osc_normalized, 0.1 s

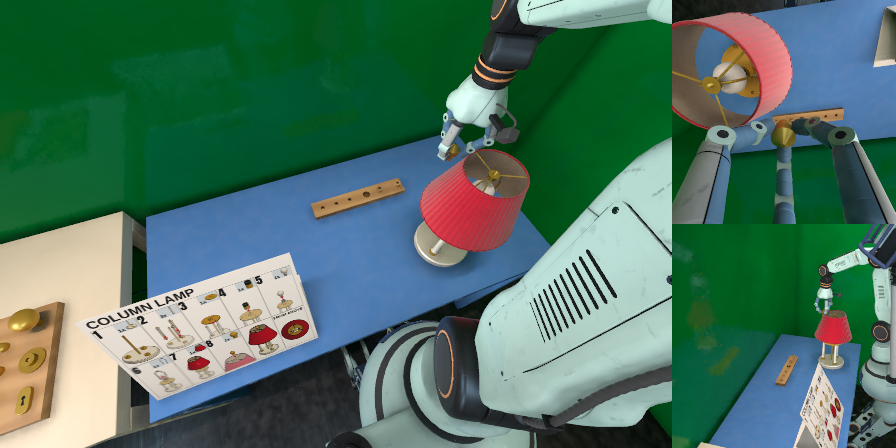R 338 -161 397, 1 1 -100, 58 82 1, 23, tips 0 -20 146, 17 9 146, -16 9 146. Base. Head -18 61. Camera 35 189 793, 46 -15 -87, -31 -95 0

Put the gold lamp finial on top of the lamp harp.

[-0.037, -0.059, 0.007, -0.002, 0.000, 0.233, 0.89, 0.000, 0.000, 0.000, 0.000, 0.000, 0.000, 0.000, 0.000, 0.000, 0.000, 0.000, 0.000, 0.000, 0.000]
